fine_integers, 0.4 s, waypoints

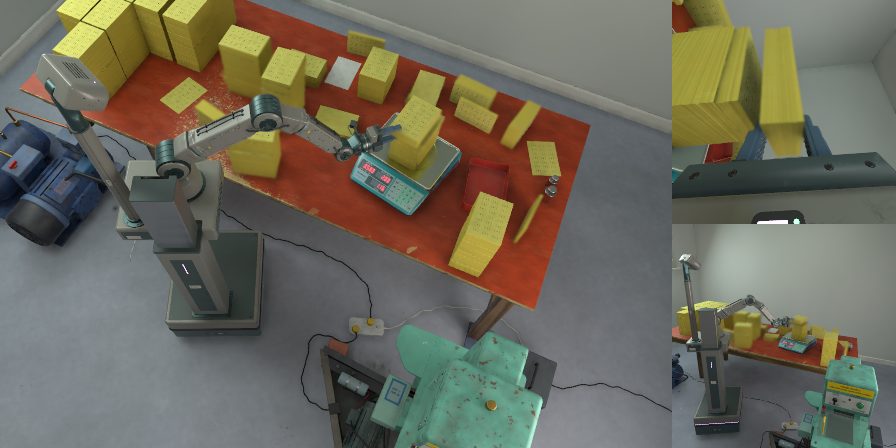R 228 -794 330, 35 -94 1, -2 1 100, 42. Base. Camera -993 -492 1940, 46 -4 -89, -2 -100 3
22789,-79420,32968,15411,2693,2925,4171,0,0,0

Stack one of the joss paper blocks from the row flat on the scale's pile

22329,-79871,30413,15399,2688,2932,6472,-4,-1,0
